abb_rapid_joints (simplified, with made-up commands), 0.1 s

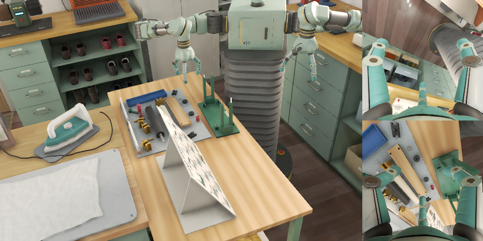R joints 95 67 -75 131 -122 129 133, 350 -307 1079, 0 1 -100, 40 92 0, 96, tips 0 -57 147, 48 28 147, -48 28 147. L joints 108 47 -81 117 -115 130 -63, 400 210 1154, 0 0 -100, 0 -100 0, 142, tips 0 82 147, 71 -41 147, -71 -41 147. Torso joints 400. Base. Camera 1751 65 1875, -77 -23 -59, -23 97 -9
T_ROB_R: MoveAbsJ [95.0,66.9,-75.2,130.9,-122.0,129.1,133.1], v10, fine, tool0;
T_ROB_R: g_MoveTo 95.6;
T_ROB_R: Set_thumb [0.0,-57.5,146.8];
T_ROB_R: Set_index [47.5,27.6,146.8];
T_ROB_R: Set_middle [-47.5,27.6,146.8];
T_ROB_L: MoveAbsJ [108.5,46.5,-80.7,117.2,-115.0,130.3,-62.6], v10, fine, tool0;
T_ROB_L: g_MoveTo 142.1;
T_ROB_L: Set_thumb [0.0,82.0,146.6];
T_ROB_L: Set_index [71.1,-41.0,146.5];
T_ROB_L: Set_middle [-71.1,-41.0,146.5];
Set_torso [399.7];
Set_base [0.0,0.0,0.0];

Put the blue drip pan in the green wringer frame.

T_ROB_R: MoveAbsJ [91.2,76.9,-77.1,128.3,-125.5,125.5,130.2], v400, fine, tool0;
T_ROB_R: g_MoveTo 91.2;
T_ROB_R: Set_thumb [0.0,-56.1,146.7];
T_ROB_R: Set_index [44.3,25.7,146.8];
T_ROB_R: Set_middle [-44.3,25.7,146.8];
T_ROB_L: MoveAbsJ [108.5,46.5,-80.8,117.2,-115.0,130.4,-62.7], v10, fine, tool0;
Set_base [0.0,-0.2,0.0];
